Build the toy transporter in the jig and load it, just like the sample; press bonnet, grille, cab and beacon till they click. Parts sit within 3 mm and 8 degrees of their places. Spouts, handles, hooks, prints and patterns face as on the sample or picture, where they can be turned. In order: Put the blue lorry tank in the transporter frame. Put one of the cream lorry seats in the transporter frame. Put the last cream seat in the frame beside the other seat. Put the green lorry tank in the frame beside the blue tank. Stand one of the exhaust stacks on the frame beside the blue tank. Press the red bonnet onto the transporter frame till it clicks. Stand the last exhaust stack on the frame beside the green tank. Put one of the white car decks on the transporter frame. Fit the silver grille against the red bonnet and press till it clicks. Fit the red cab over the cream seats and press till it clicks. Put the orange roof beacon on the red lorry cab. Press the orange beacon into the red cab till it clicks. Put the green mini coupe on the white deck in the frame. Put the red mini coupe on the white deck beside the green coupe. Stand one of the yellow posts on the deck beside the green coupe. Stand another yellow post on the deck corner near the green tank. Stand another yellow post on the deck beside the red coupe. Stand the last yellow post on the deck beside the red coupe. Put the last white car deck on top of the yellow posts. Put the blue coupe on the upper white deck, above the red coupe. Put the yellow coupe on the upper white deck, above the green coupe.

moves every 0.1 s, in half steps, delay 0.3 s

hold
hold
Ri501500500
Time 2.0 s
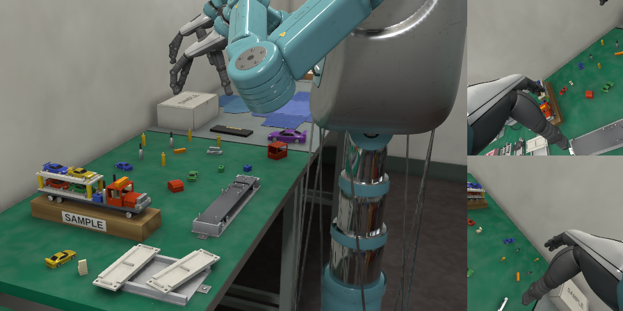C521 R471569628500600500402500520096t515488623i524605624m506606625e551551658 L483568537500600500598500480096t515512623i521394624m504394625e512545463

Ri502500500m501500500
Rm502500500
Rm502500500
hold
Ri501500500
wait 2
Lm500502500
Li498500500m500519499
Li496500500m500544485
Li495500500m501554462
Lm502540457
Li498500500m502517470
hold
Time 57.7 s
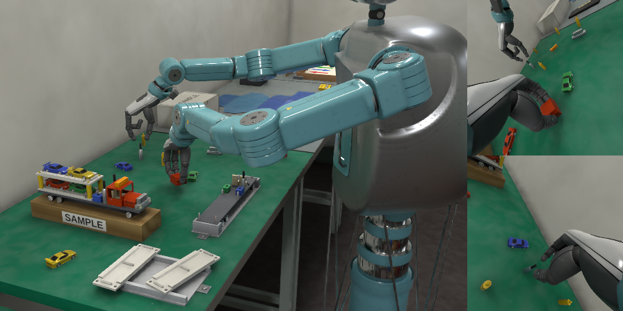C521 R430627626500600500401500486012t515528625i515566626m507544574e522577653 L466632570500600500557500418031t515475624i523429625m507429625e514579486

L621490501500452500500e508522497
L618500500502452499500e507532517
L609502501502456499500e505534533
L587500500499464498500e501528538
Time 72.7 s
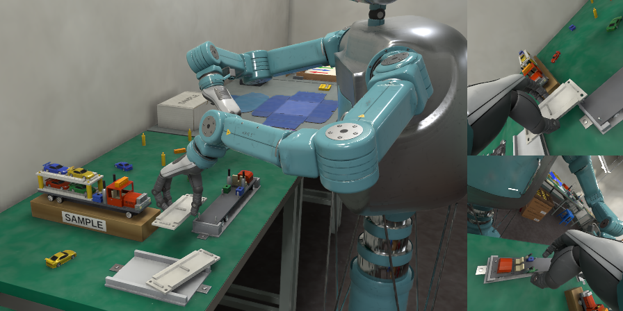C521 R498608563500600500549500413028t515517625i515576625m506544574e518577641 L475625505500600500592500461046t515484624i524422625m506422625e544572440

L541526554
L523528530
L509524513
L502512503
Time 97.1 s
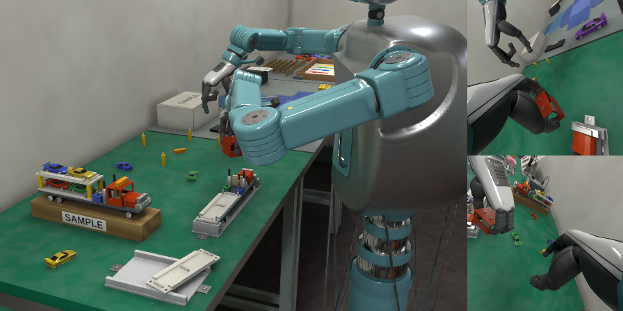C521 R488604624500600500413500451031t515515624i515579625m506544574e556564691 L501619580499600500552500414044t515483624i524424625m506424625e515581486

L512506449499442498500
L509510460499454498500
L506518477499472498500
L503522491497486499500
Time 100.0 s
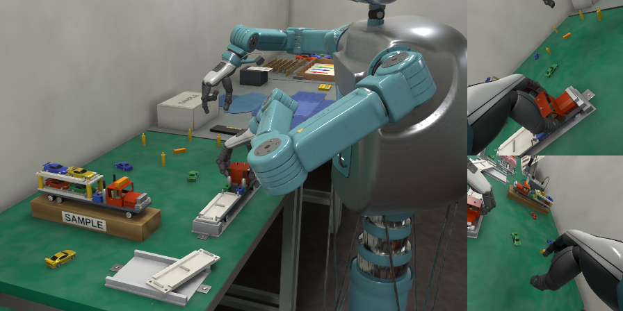C521 R488604624500600500413500451031t515515624i515579625m506544574e556564691 L505631562501600500593500464044t515483624i524424625m506424625e522592480

L500508500
L500504500
hold
hold
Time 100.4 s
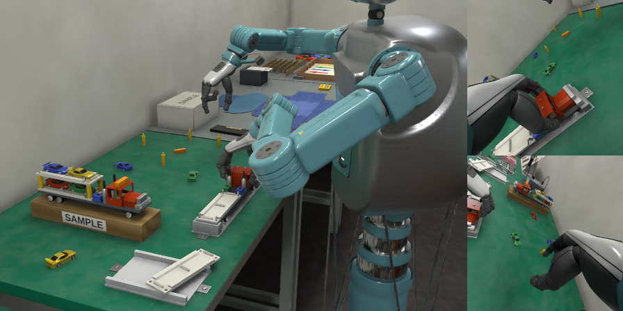C521 R488604624500600500413500451031t515515624i515579625m506544574e556564691 L506633562501600500593499464044t515483624i524424625m506424625e522592480

L500508500
L500514500
L502520499
L502526499
L502530499
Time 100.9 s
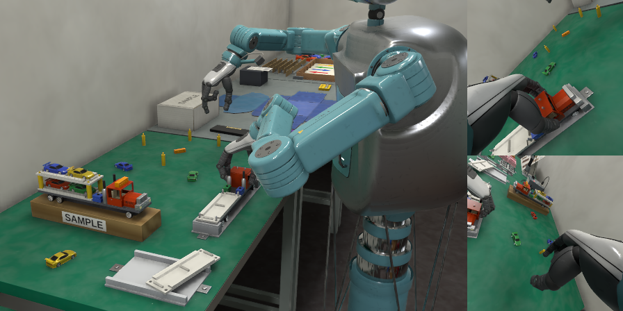C521 R488604624500600500413500451031t515515624i515579625m506544574e556564691 L505634562500600500593500464044t515484624i524424625m506424625e522592480

L502532499
L503534498
L503536498
hold
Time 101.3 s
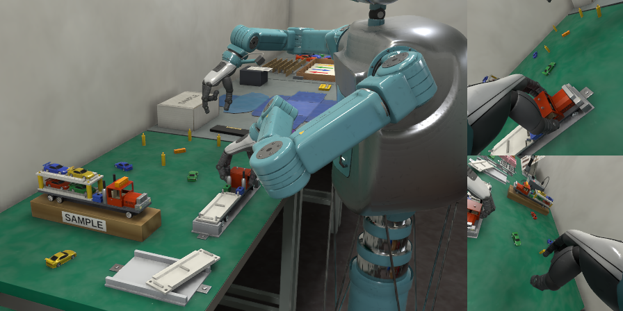C521 R489604624500600500413500451031t515515624i515579625m506544574e556564691 L505634562500600501593501464044t514484624i523425625m506425624e523593480

L503536498
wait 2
R484508508 L503526498
R469518518 L505516497
R443538533 L503508498
R422558545500502500500 L503502498t503474495i499512498m500511498
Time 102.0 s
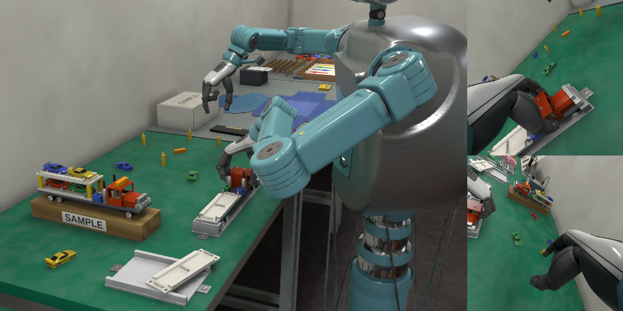C521 R488604624500600500413500451031t515515624i515579625m506544574e556564691 L505635562500600501594500465044t514485624i523425624m506425624e523593480

R404580557 L503500498t501491499i500504499m500504499
R397594562 Lt500501500i500500499m500500499
R410596556499502503500 L502500499t499502500i500499500m500500499
R431586541 Lt499502500m500499500
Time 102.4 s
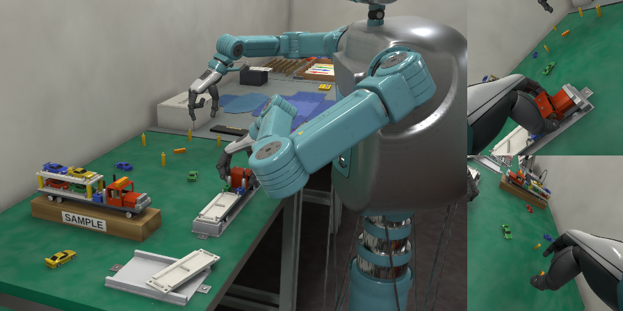C521 R476613632501600500413501451031t515515624i515579625m506544574e554567689 L505634562501600500593499464045t515484624i523424625m506424625e522593480

R461562524501502502500 L502498499t500502500i500499500m500499500
R483540511 L502496499t500505500i500496500m500496500
R495518503 L500486500t500503500i500495500m500495500
L500470500501500502500t501495500i500502501m500501501
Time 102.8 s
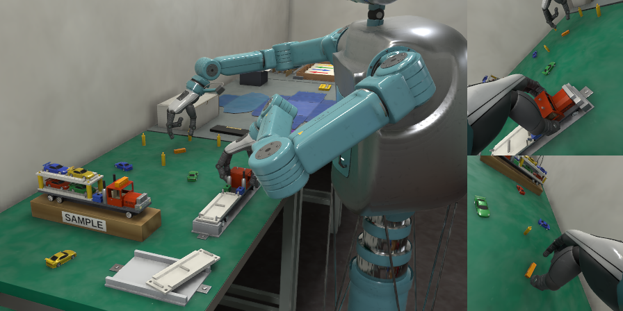C521 R458633642501600500412500452031t515515624i515579625m506544574e545577682 L506634562501600500593499464050t514487624i524422625m506421624e523593480

R500502500 L500446500i500505500m500504501e483472507
L500426500t501494500i500505500m500505501e477460508
L496412491t500495500i500501500m500501500
L493408476500502500500t500494499i500503500m500503499
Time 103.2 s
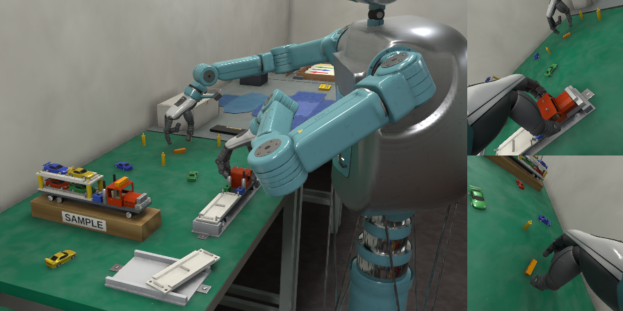C521 R458635643500600500412500452031t515515624i515579625m506544574e544578681 L506629562500600500593500464052t515487624i524420625m506419625e522592480

L484418451500504500500t501482497i499509499m500509498
L475434427500506500500t500498500i500504500m500504500
L469458403499508498500t500495500i500504500m500503500
L465480386497510499500t499507502i501498501m500499501
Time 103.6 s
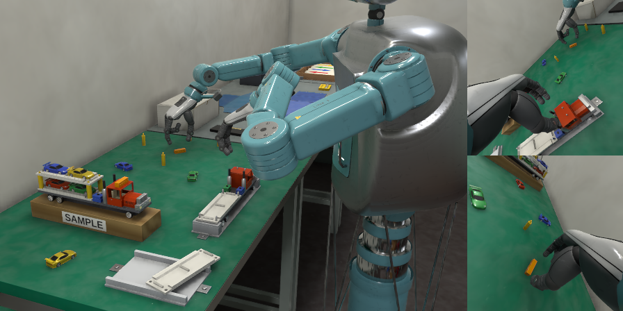C521 R458635643500600500412500453031t515515624i515579625m506544574e544578681 L505611558500600501593500463040t515479624i524424625m506424625e518583479

L462496376500510500500t500505501e583472377
L462500376500508500500i500499500
L461500377500508500500
L462500379500508500500
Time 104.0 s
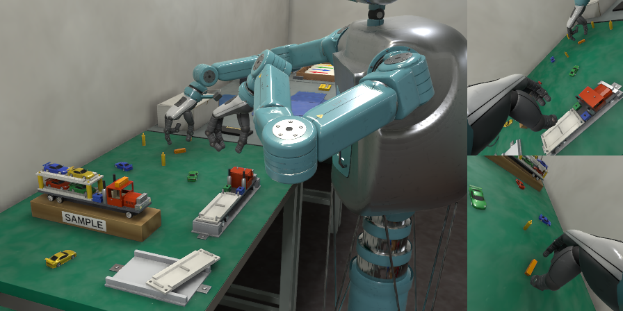C521 R458635643500600500412500453031t515515624i515579625m506544574e544578681 L497604534500600500590500457034t515477624i524428626m506427625e530574453

L465502391500508500500
L472500408498508501500
L479500437498506501500
L486502461
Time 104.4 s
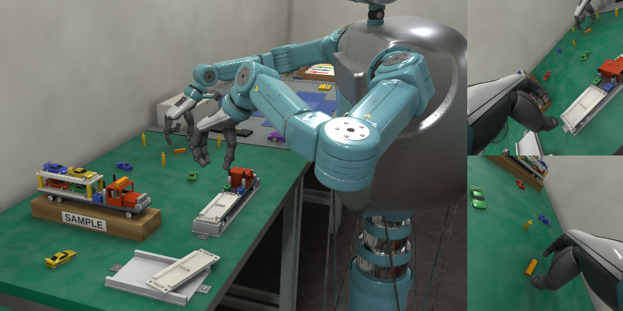C521 R458635643500600500412500453031t515515624i515579625m506544574e544578681 L490604512500600501588500452036t515479624i524428625m506427625e545570439

L493502483
hold
hold
hold
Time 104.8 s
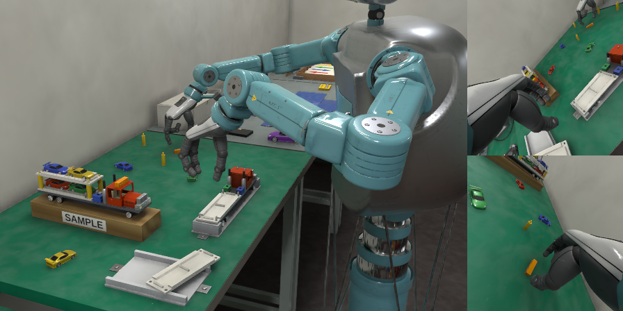C521 R458635643500600500412500453031t515515624i515579625m506544574e544578681 L486604500500600500586500449036t515479624i524428625m506427625e554567433

hold
R501506497
R501514497
R501524494
R501528494e498504497
R504526495
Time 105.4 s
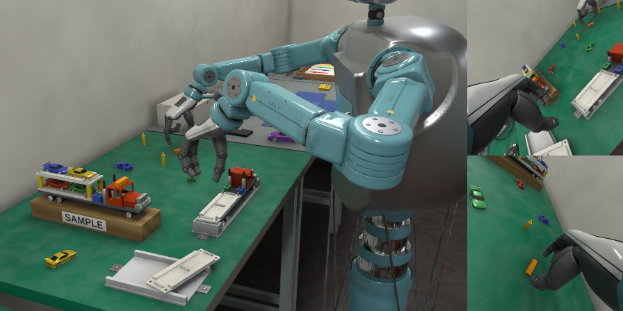C521 R458635643500600500412500453031t515515624i515579625m506544574e544578681 L486604500500600500586500449036t515479624i524428625m506427625e554567433

R502518496t500503500i500497500
R501512497t500505500i500495500
R500506500
Rt500504500i500496500
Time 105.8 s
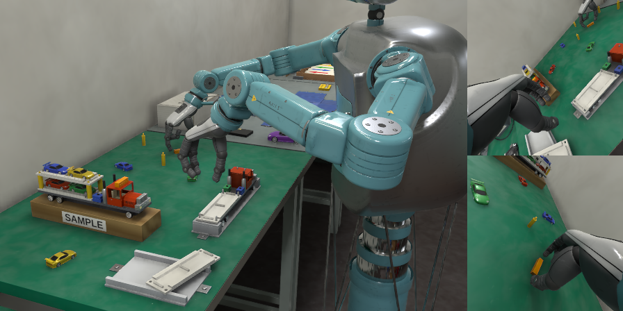C521 R458641642500600500412500452031t515515624i515579625m506544574e544579680 L486604500500600500586500449036t515479624i524428625m506427625e554567433

Rt500503500i500496500
Rt500503500i500496500
Rt500503500i500496500
hold
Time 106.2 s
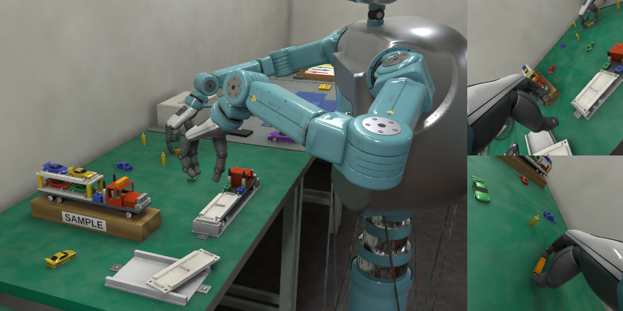C521 R458642641500600500412500452024t515520624i515574625m506544574e544580680 L486604500500600500586500449036t515479624i524428625m506427625e554567433

Rt501513497i501487497m500500498
Rt502522494i503478493m500500497
R500494500500498500500t502525493i503476492m500500497
R501480497t502525493i504475492m500500497
R507454488500488500500m500500497
R517426472500474500500m500500497
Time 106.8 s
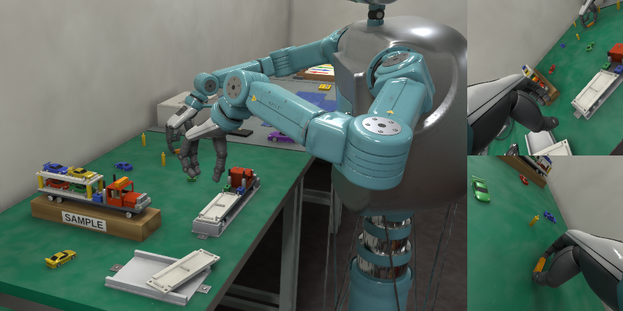C521 R458642642500600500412500452019t515523624i515570625m506544572e544580680 L486604500500600500586500449036t515479624i524428625m506427625e554567433

R528410452500458500500t502526492m500500497
R542406433500442500500
R551418418500430500500t503526492i502476492m500500497
R557442409500424500500
